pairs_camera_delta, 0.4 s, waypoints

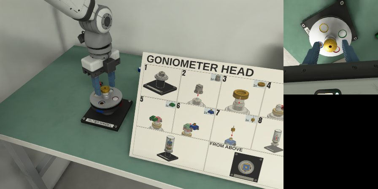R -121 -24 681, 0 78 63, 64 -48 60, 50. Base. Camera 527, 0 -77 -63

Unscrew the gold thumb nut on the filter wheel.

position x=+0 y=+2 z=+1 grip=-40 | base forward=+0 left=+0 turn_left=+0.0
